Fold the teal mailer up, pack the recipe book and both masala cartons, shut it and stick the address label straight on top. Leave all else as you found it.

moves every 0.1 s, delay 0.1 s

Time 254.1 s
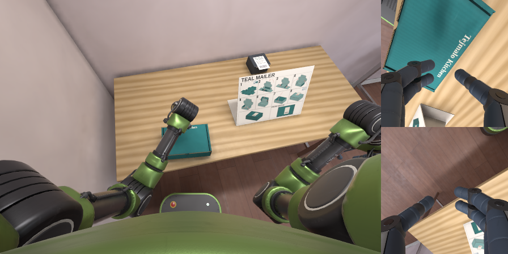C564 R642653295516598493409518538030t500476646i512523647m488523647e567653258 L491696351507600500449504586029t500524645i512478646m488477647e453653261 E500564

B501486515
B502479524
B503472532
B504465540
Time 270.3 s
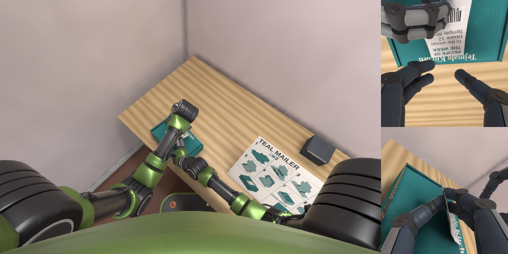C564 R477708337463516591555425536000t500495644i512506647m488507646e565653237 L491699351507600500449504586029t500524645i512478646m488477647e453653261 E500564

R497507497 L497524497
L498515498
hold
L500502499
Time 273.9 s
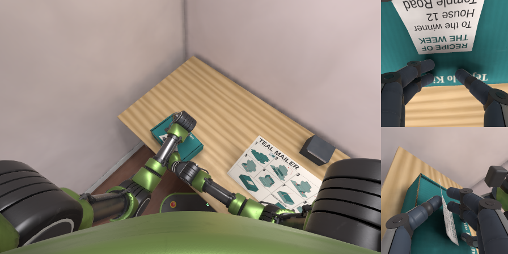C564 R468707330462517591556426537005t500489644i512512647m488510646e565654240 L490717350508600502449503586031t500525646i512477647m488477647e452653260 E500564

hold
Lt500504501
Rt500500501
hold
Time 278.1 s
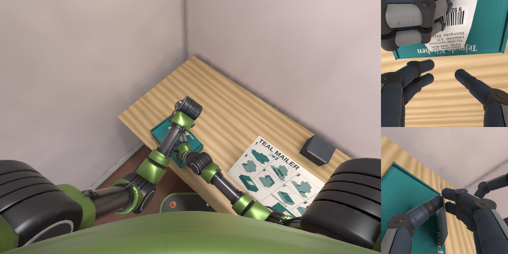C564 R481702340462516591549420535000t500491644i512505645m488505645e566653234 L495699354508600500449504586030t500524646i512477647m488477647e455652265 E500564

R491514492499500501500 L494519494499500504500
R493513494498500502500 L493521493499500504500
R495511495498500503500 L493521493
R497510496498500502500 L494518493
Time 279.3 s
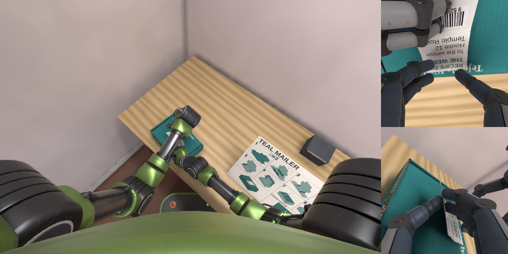C564 R477710337461518590551423537000t500491644i512505645m488505645e565653237 L491711351502600499449502586030t500524646i512477647m488477647e454653262 E500564

hold
R499499498
hold
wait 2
L499506498
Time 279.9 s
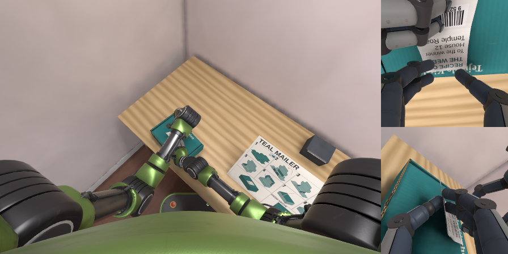C564 R477710337461518591551423537000t500491644i512505645m488505645e565653237 L491711351502600499449502586030t500524646i512477647m488477647e454653262 E500564

R501500500 L498513498
R502500501 L498517497
L499517498
R502499501 L499513498
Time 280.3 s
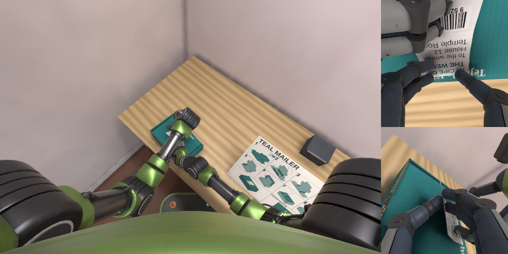C564 R477710337461518590551423537000t500491644i512505645m488505645e565653237 L491715350502600498449503586030t500524646i512477647m488477647e454653262 E500564

R501499500t500504499i500497499m500497499 L500510499
Rt500501500i500499500m500499500
Rt500499500i500501500m500501500
Rt500498500i500502500m500502500 Lt500502501
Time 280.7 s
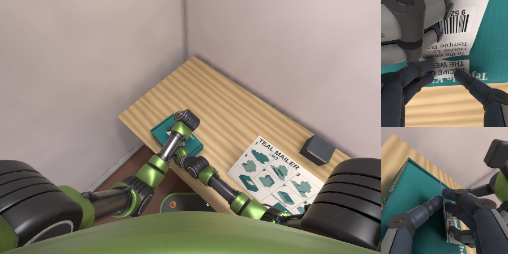C564 R478710338461518591551423537000t500491644i512505646m488506646e565653237 L490717351502600499449502586029t500523645i512477647m488477647e454653263 E500564

Rt500496500i500504500m500504500
Rt500495500i500505500m500505500
Rt500490501i500510501m500510501 Li500501500
Rt500489501i500509501 Lt500503501
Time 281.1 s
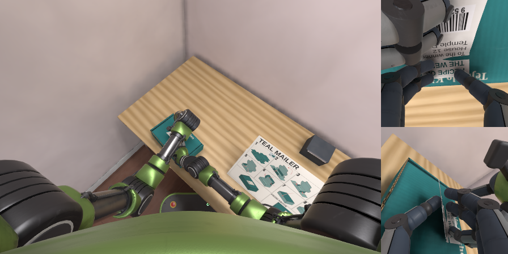C564 R478710338461518591551423537005t500487644i512509646m488509645e565653237 L490717351502600500449501586029t500523645i512477647m488477646e454653263 E500564

Rt500489501m500507501
Rt500492501i500504500 Lt500503502
Rt500494501m500502500
hold
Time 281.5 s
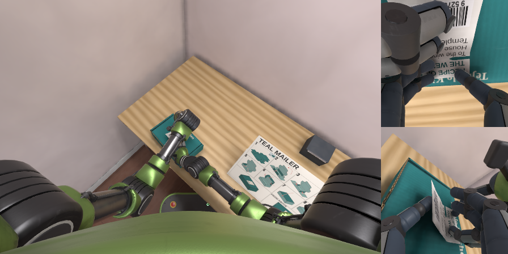C564 R478710338461518591551423537023t500476645i512517646m488517647e565653237 L490717351502600499449502586029t500523645i512477646m488477646e454653263 E500564

Rt500498501
Rt500500501
Rt500501500 Li500499500
Rt500502500 Lt500504501
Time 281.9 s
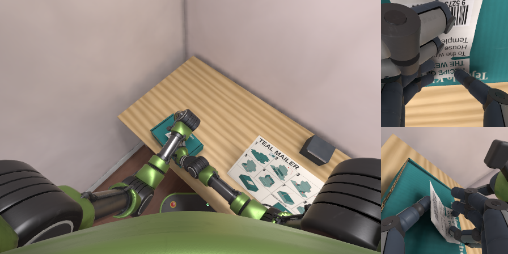C564 R478710338461518590551423537026t500475646i512518646m488518646e565653238 L490717351502600500449501586029t500523646i512478646m488477646e454653263 E500564

Rt500502500
Rt500503500
Lm500499501
R500501501t500502500
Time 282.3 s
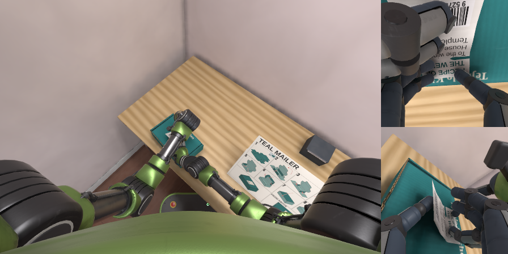C564 R478710338461518590551423537023t500477646i512518646m488518646e565653237 L491717351502600500449501586029t500523645i512477646m488477646e454653263 E500564

hold
hold
R500500501 Lt500504502
hold
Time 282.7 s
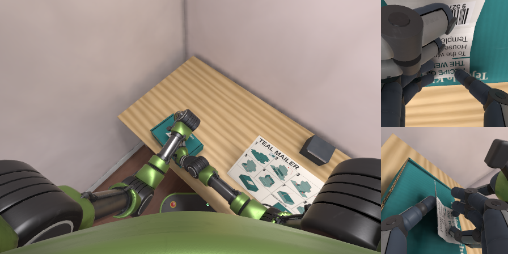C564 R478710338461518591551423537021t500480645i512518646m488518646e565654238 L491717351502600500449501586029t500524645i512477646m488478647e454653263 E500564

Lt500505502
hold
R499500500
R498500499 Lt500505501m500498500
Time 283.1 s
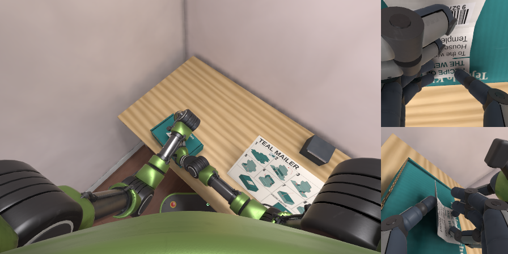C564 R478710338461518591551423537021t500480645i512518646m488518646e564654238 L491717351502600500449501586029t500523646i512477646m488477647e454653263 E500564

R496500498t500499500
R495500497
R494499496 Lt500506501
R493498494 Lt500506502
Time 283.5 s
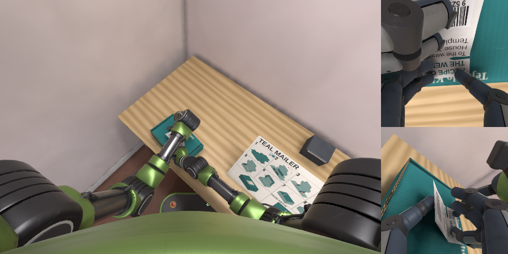C564 R477710337462518591551423537021t500479645i512518646m488518646e564654238 L490717351502600500449501586030t500524645i512477646m488477646e454653263 E500564

R493499493 Lm500501500
R492500492t500502500 Lt500503501m500501500
R493500494 Lt500496499i500503499m500503499
L499506498t500492498i500505499m500506499
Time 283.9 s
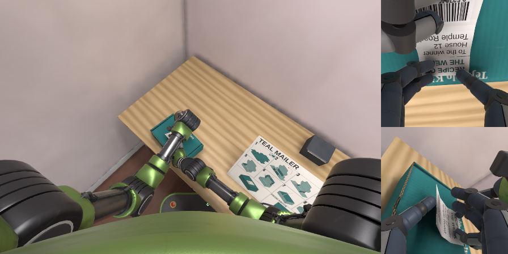C564 R475710335461518591551423537021t500480645i512518646m488518646e565654238 L491717351502600500449501586032t500526646i512477646m488477647e454653263 E500564

Lt500491497i500506498m500506498
Li500505499
Lt500502502i500497501m500496501
Lt500506503i500495502m500494502
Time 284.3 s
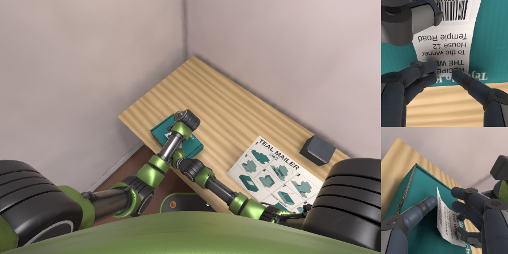C564 R474710334461518590551423537020t500481645i512518646m488518646e565654238 L491718351502600500449501586020t500519643i512482645m488482645e454653262 E500564

Lt500507504i500494502m500493503
Lt500508503i500495501m500494502
R496500496 Lt500508503i500496501m500495502
R488499489 Lt500509503i500498500m500495501
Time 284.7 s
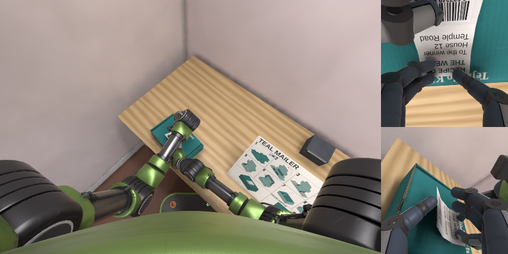C564 R474710335461518591551423537020t500481645i512518646m488518646e565654239 L491717351502600500449502586026t500520644i512477647m488478646e454653263 E500564

R478501482 Li500500501
R470504476501501498500 Lt500510503i500501500m500495501
R466511474503502496500 Lt500510503
R465519474505503493500 Lt500511503
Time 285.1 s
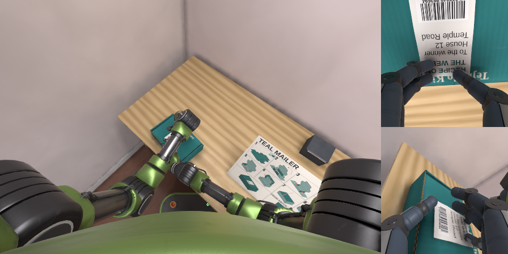C564 R467711329462518591551422536020t500481645i512518646m488518646e564654241 L491717351502600500449502586028t500521645i512476647m488475647e454653263 E500564

R469527478507504492500 Lt500511503m500498501
R476534484508505491500 Lt500512503m500499501
R485536490507505492500
R493534496505504493500 Lt500513503
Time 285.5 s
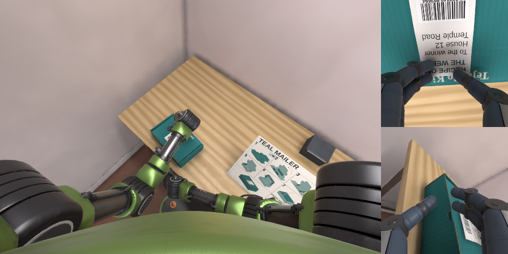C564 R457720322468514594544415527020t500481645i512518646m488518646e554654248 L491717351502600500449502586029t500522645i512477647m488475647e454653263 E500564

R501527501503502495500 Lm500501500
R506517505 Lt500513502
R509509507 L497506498t500513502
R507503507 L493506495t500513502m500501499
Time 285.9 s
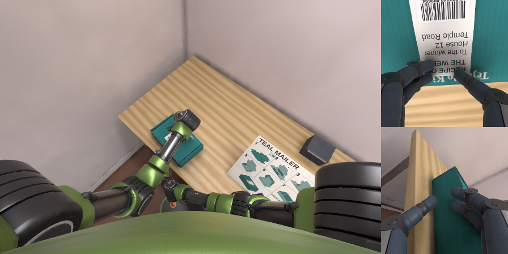C564 R457728322471511595540411523020t500481645i512518646m488518646e545654251 L491717351502600500449502586030t500523646i512477647m488475647e454653263 E500564

R505501505 L488506491t500512502m500501499
L483506486m500501499
L479506481498500500500t500508502m500501500
R500500500 L476507478t500504501
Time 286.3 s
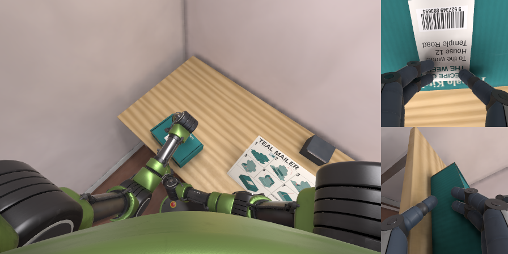C564 R459729323471512595540411523020t500481645i512518646m488518646e545654250 L488717348502600500449501586037t500531646i512477647m488477646e452653260 E500564

L475507476t500501501
L474507475t500498501
L474506475t500496500
L476506477t500494500
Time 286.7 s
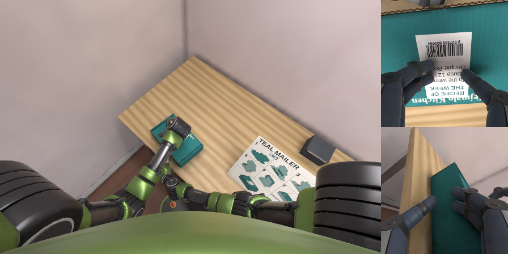C564 R459729324471512595540411523020t500481645i512518646m488518646e546654250 L480717342502600501449501586039t500533647i512477647m488477647e447654252 E500564

L479506479t500494500
L483505483t500494500
R496497494 L488497488t500494499
R489493486 L494482494t500495499
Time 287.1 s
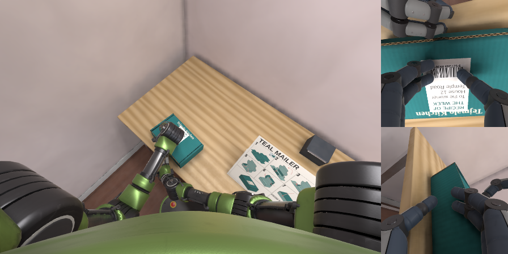C564 R459729323471512595540411523020t500481645i512518646m488518646e546654250 L474717336502600500449501586032t500527646i512477647m488477647e444654245 E500564

R486487474 L493469508
R490482462 L485461524t500499500
R499478454t500491500i500509500m500509500 L476463538t500501500
R507477450t500483500i500517500m500517500 L469467546
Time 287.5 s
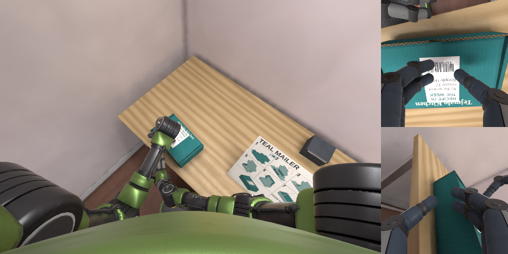C564 R456725314471512595540411523020t500481645i512518646m488518646e547654249 L471708340503600499449503586029t500523646i512477647m488477647e444654245 E500564

R510478453t500481500i500519500m500519500 L466471549t500509500i500493500m500493500
R510481460 L464473551t500516500i500485500m500485500
R508486471 L466476547
R505492483 L470479541
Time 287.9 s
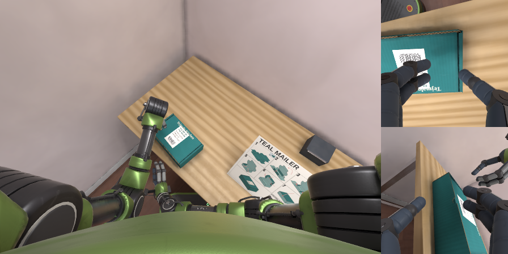C564 R458718300471512595540411523056t500462646i512536646m488536647e556654247 L459699357503600498449503586047t500533646i512469647m488469647e447654257 E500564

L479485529
L488491516
hold
hold
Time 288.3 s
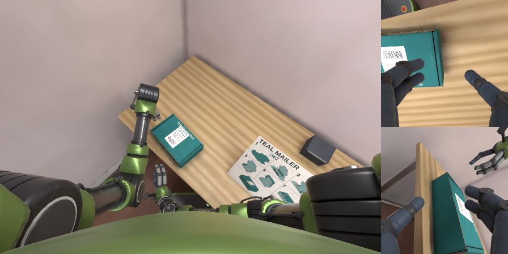C564 R459716296471512595540411523059t500461645i512538646m488537646e559654246 L452694366503600498449503586059t500539646i512462647m488463647e448652267 E500564

hold
hold
hold
R500500499
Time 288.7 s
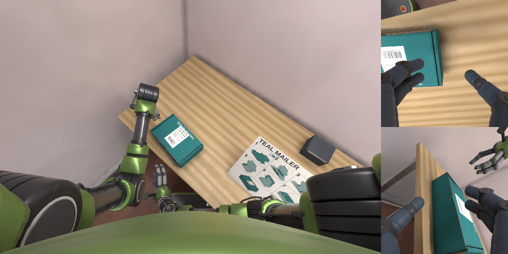C564 R459716297471512595540411523059t500461645i512538646m488538646e559654246 L452694366502600498449503586060t500539646i512462647m488462647e448652268 E500564

L501499499
hold
hold
hold
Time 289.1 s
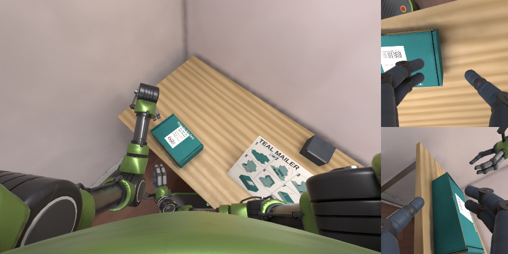C564 R459716296471512595540411523059t500461645i512538646m488538646e559654246 L452694366502600498449503586060t500539646i512462647m488462647e448652268 E500564

hold
hold
hold
hold
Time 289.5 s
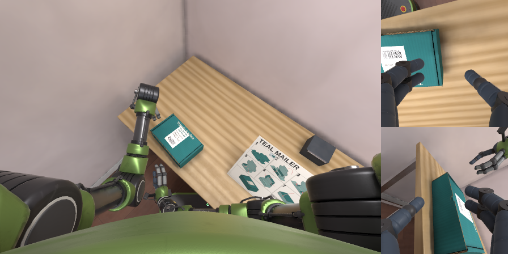C564 R459716297471512595540411523059t500461645i512538646m488538646e558654246 L452694366502600498449503586060t500539646i512462647m488462647e448652268 E500564

done
